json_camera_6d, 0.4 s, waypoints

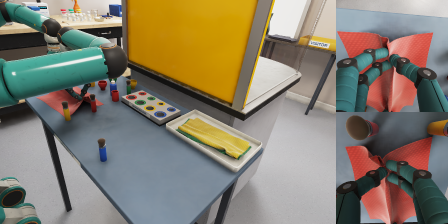R -372 -66 884, -6 86 50, -70 32 -64, 0, tips 0 -16 144, 12 -2 146, -12 -1 144. L -493 -140 990, -7 87 49, 69 -32 66, 0, tips 0 4 145, 12 -14 145, -12 -6 147. Base. Camera 470, 7 -86 -50
{"right": {"position": [-0.372, -0.066, 0.884], "rotation": [0.712, 0.390, -0.584, -0.699, 0.319, -0.640], "gripper": 0.000, "thumb": [0.000, -0.016, 0.144], "index": [0.012, -0.002, 0.146], "middle": [-0.012, -0.001, 0.144]}, "left": {"position": [-0.493, -0.140, 0.990], "rotation": [-0.724, -0.387, 0.571, 0.686, -0.316, 0.655], "gripper": 0.000, "thumb": [0.000, 0.004, 0.145], "index": [0.012, -0.014, 0.145], "middle": [-0.012, -0.006, 0.147]}, "base": [0.000, 0.000, 0.000]}

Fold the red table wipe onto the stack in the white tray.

{"right": {"position": [-0.373, -0.064, 0.885], "rotation": [0.718, 0.388, -0.578, -0.693, 0.317, -0.647], "gripper": 0.000, "thumb": [0.000, -0.013, 0.143], "index": [0.012, -0.006, 0.144], "middle": [-0.012, -0.002, 0.144]}, "left": {"position": [-0.494, -0.135, 0.990], "rotation": [-0.724, -0.387, 0.571, 0.686, -0.316, 0.655], "gripper": 0.000, "thumb": [0.000, -0.004, 0.141], "index": [0.012, -0.014, 0.145], "middle": [-0.012, 0.003, 0.144]}, "base": [0.000, 0.000, 0.000]}
